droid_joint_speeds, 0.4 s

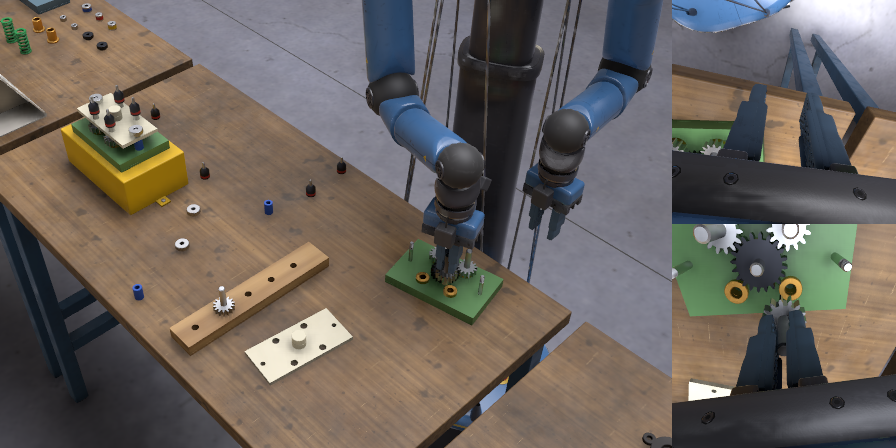R joints -36 8 101 0 -108 45, 402 20 106, 0 0 -100, 16 99 0, 11. L joints -15 -28 134 0 -106 -10, 252 170 107, 0 0 -100, 43 90 0, 30. Torso joints 804. Base. Camera 1497 181 1215, -69 -24 -68, -32 95 0

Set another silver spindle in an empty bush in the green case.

[-0.07, 0.00, -0.05, 0.00, 0.05, 0.07, 1.00, 0.01, 0.00, 0.00, 0.00, 0.00, -0.01, 0.68, 0.000, 0.000, 0.000, 0.000]
